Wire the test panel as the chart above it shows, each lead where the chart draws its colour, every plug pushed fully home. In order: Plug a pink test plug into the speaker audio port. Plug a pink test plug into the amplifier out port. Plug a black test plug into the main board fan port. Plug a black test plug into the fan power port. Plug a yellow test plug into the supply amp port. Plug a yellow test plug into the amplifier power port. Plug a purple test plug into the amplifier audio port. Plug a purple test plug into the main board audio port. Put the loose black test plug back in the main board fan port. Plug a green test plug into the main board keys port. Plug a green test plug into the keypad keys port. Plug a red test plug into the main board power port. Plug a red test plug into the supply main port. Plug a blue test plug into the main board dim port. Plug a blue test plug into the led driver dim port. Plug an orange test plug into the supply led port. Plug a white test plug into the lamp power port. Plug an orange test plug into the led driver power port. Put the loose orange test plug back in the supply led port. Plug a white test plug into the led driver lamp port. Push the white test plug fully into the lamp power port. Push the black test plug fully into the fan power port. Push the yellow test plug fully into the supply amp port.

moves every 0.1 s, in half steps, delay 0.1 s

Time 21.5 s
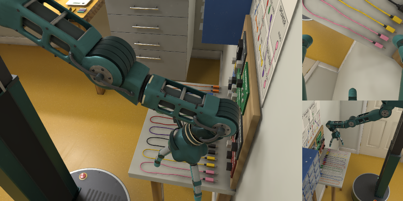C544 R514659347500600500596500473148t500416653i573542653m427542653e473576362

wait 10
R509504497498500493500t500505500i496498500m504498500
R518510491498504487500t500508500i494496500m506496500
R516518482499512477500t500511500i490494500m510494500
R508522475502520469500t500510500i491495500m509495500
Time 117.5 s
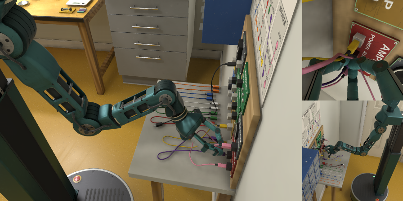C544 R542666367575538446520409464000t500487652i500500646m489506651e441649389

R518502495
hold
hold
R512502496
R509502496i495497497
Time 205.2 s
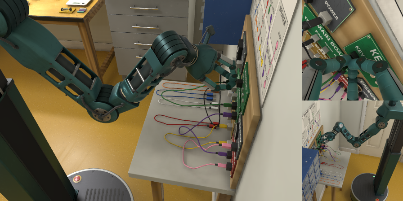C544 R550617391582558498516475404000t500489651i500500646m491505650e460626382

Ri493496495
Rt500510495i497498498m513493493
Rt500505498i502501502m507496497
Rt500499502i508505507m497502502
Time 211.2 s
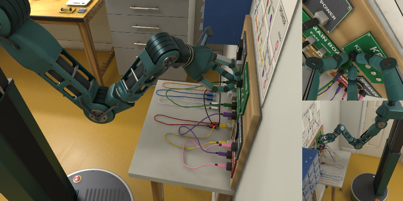C544 R549617392585552490505473404021t500481653i515509652m483510653e455629385

R497500501m500500499
R489500503m501499499
R480502506
R476504508
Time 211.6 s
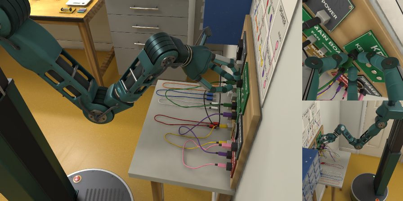C544 R547618392585552490505473404022t500481653i517510652m483510652e453630385

R479506508
R488504504
hold
hold
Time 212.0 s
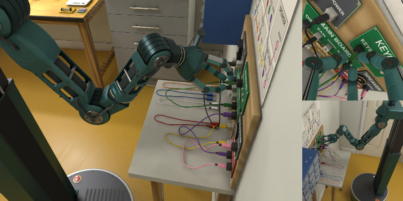C544 R544618393585552490505473404022t500481653i517510652m483510652e451631385

Rt500501500
R500502500t500505500i496498500m504498500
hold
R500502500t500505500i496498500m504498500
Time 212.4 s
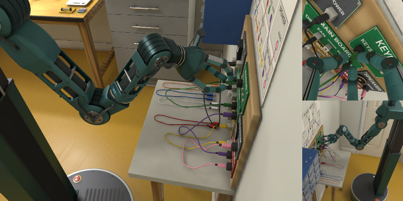C544 R544619393585552490505473404016t500485653i515508652m486508652e450632385

Rt500505500i496498500m504498500
Rt500501500i496498500m504498500
Rt500499500i496498500m501500500
Ri496497500
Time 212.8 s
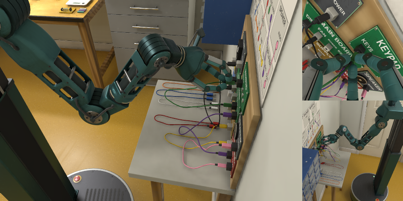C544 R544619393585552490505473404011t500486653i510506653m488507653e450632385

Ri495497500
R506500499t500505498i496498497m506496497
R508500498t500508497i494496496m509495496
R508502498t500507497
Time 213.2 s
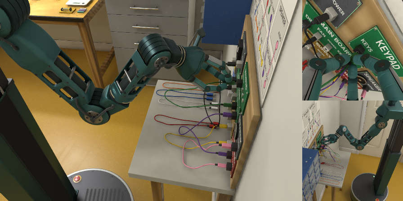C544 R544619393585552490505473404007t500487652i508504652m488507652e451631385

R511502497
R514502497
R517502496
R519502496i497498498
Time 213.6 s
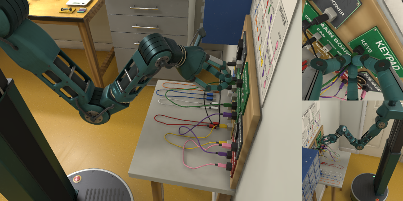C544 R544618393585552490506473404005t500488652i507504651m489506652e451631385

R519502496
hold
hold
hold
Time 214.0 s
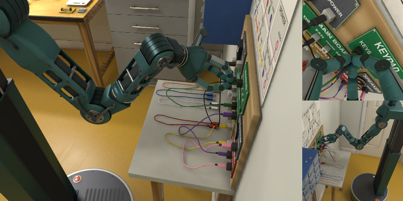C544 R545618393585552490506473404005t500488652i506504651m489506652e452631385

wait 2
R508502498t500504498i499499499m505497497
R503502499t500501499i500500499m502499499
R497500501t500499500i501500500m499500500
R489494503t500499500i501501500m498501500
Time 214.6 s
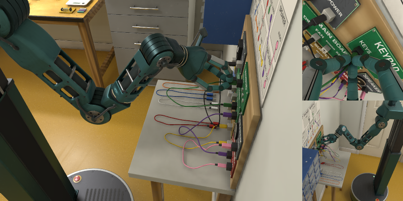C544 R545618393585552490505473404006t500487652i507504650m489506652e452631385

R478486505t500498500i502501500m498501500
R458482514t500496500i506504501m496502500
R442484528497500501500t500495500i508505501m496503500
R433496546494500501500i507504502m496502501
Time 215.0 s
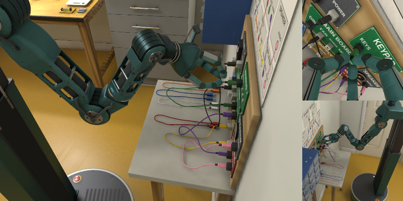C544 R537615396585552490505472404015t500483652i511507651m486508652e449632387

R431514561492502502500i505503501
R436534571492502502500
R446550575492502502500t500499500
R456564574491500504500
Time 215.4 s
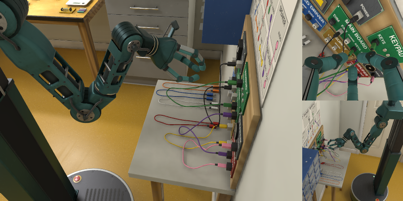C544 R524621410584552485505467406021t500481652i516509652m484509652e436637394

R465574570491500504500
R477582563492500502500
R485590557492500502500
R498598544493500503500
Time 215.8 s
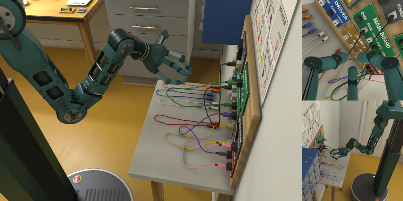C544 R518639424583553481505460408022t500481652i516509652m484509653e423640395

R510602530494500501500
R521600511
R531596496
R535584482
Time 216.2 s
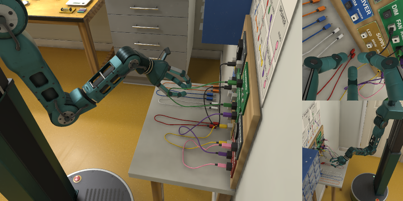C544 R523662427582553479504457410022t500481652i516509652m484509653e420641393

R537570471
R539552461
R540538452500500500500
R537526448
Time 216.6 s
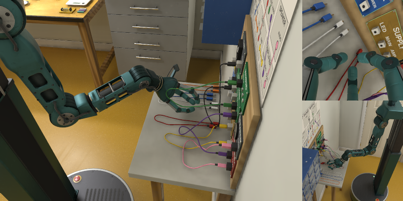C544 R530672420582553479505458410022t500481652i516509652m484509653e422640392

R534520450
R526512459
R517506473
R507504488
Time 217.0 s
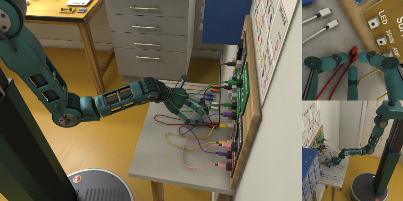C544 R536675411582553480505458410022t500481652i516509652m484509653e425640392

R502502497
hold
hold
R505504503
R513508506m501500500
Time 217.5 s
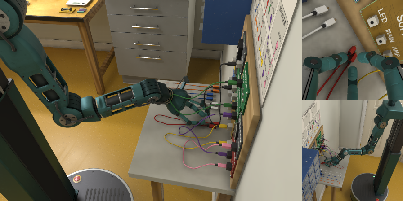C544 R536675411582553479505458410022t500481652i516509652m484509653e425640392

R517514506m500500499
R517518506m500500499
R513520506m499500500
R509516508
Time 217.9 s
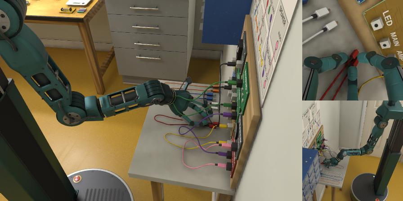C544 R539679412582553479504457410022t500481652i516509652m484509652e429639393

R508508514m500500501
R506504520
R505500522501500503500
R504496519501502503500
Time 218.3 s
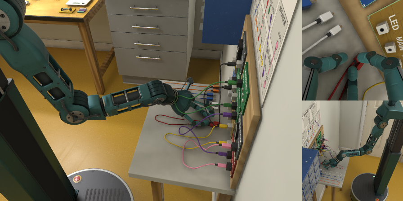C544 R541680415582553479505457410022t500481652i516509652m483510653e431639394

R498488511500508500500
R492482502500516500500
R489482495500528500500
R490484494501534498500
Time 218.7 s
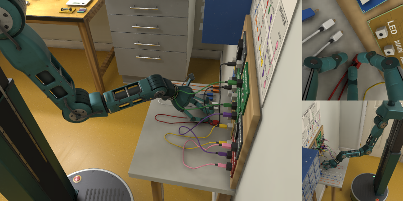C544 R540677416580553472497457410022t500481652i516509652m484509653e431638395

R494490494501530498500
R497496493500522500500
R498498496
R498498499500504500500
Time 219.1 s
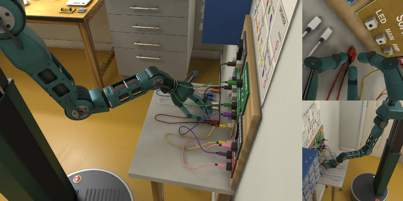C544 R539675415573553457479458412022t500481652i516509652m484509653e432638397

hold
hold
R507498493495494504500
R515498484492488509500
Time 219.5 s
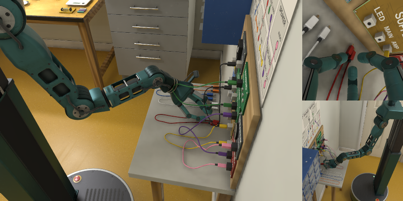C544 R539675415573553457479457412022t500481652i516509652m484509653e433638397

R522496473489480514500
R525496468485476516500
R523498472486480515500
R519504481491486511500
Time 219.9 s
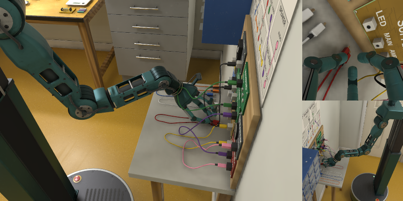C544 R544675408573557463498447415022t500481652i516509652m484509653e438636396

R514512490
R508514495499498502500
R503512499
Rt500500501
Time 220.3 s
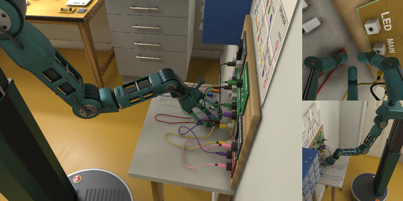C544 R546677407573558464502445416021t500482652i516509652m484509653e440636396

R496506507
R490504512t500498502
R484504518499500502500
R480504520t500496502
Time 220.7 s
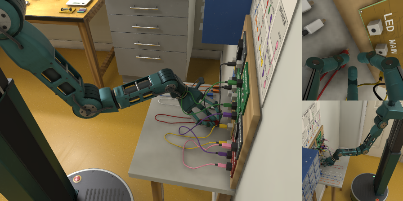C544 R545677409573558464502445416020t500484652i516509652m484509653e439636397

R479504522t500495502
R483500523t500497501
R486498519t500500499
R487496513t500501499
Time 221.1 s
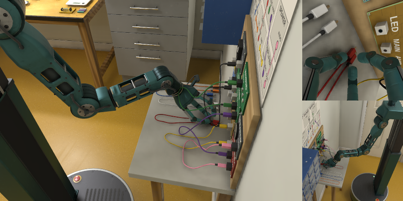C544 R541677414573558464502445417022t500480653i516509652m484509653e437637398

R486490510501500498500
R484484511505500496500
R475488517512500489500
R466496524517500485500
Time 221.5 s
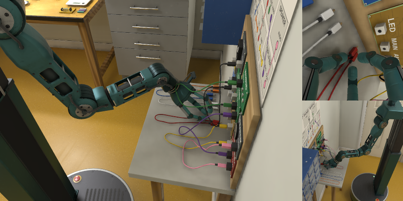C544 R538675416574557465501447415022t500481653i516510652m484509653e432638397

R466502524517498485500
R475502517515498488500
R487502509
hold
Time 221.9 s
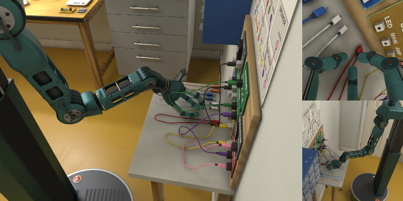C544 R531675421580553472497457410022t500481653i516510652m484509653e424640394

hold
R500502500
hold
hold
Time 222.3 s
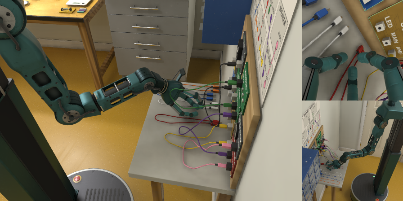C544 R531675421580553472497457410022t500481653i516510652m484509653e424640394

hold
hold
hold
R498500499
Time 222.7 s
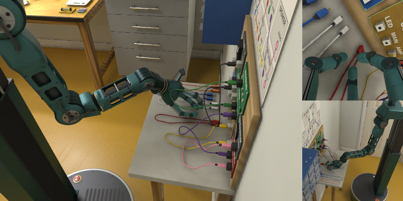C544 R531675421580553472497457410022t500481653i516510652m484509653e424640394

hold
hold
R509500494499500502500
R518498483494500506500
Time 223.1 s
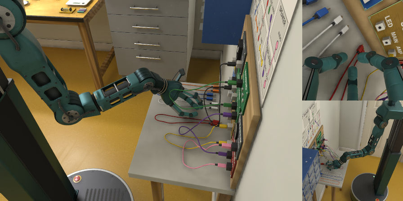C544 R531675421580553472497457410022t500481653i516510652m484509653e425640394

R531496470489498510500
R541496462487498513500
R543498458486498515500
R542498460486498515500
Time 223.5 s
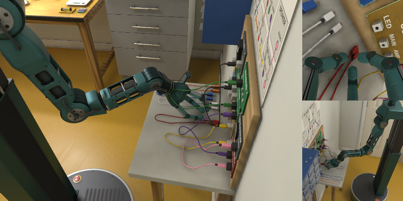C544 R538675414576557469502450413022t500481653i516510652m484509653e433638396

R535500467488498511500
R527504477492500509500
R517512487495500504500
R511514493
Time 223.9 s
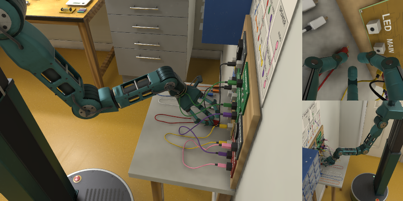C544 R545676407572560465507444417022t500481653i516510652m484509653e441635396

R508512498500500500500
R506512499
hold
Rt500495503
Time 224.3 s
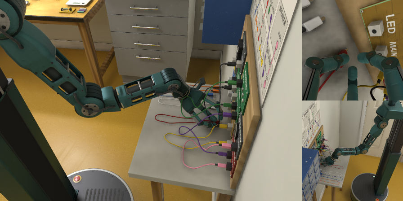C544 R546677407572560465507444418019t500485651i516510652m484509653e442635396

Rt500494503
Rt500493503
R498508499t500492503
Rt500491504
hold
